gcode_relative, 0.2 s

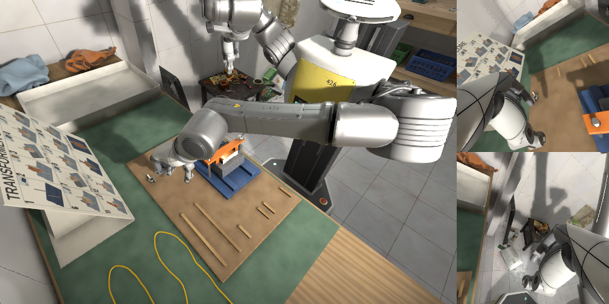R 363 -227 244, 0 0 -100, -51 -86 0, 15, tips 15 29 134, 16 74 135, 7 47 80, -11 44 71. L 694 -61 102, -1 1 -100, -39 92 1, 34, tips 13 -16 134, 16 -85 135, 7 -47 80, -11 -43 71. Base. Camera 844 303 602, -46 -49 -74, -75 66 3

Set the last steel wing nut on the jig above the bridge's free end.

T1 G91 G1 X0.0 Y0.0 Z0.0 A0.0 B0.0 C0.0 S14.7
T2 G91 G1 X20.6 Y-39.2 Z-10.2 A0.0 B0.1 C-4.3 S33.6
T2 M100 (ring) 0.0 0.0 1.1
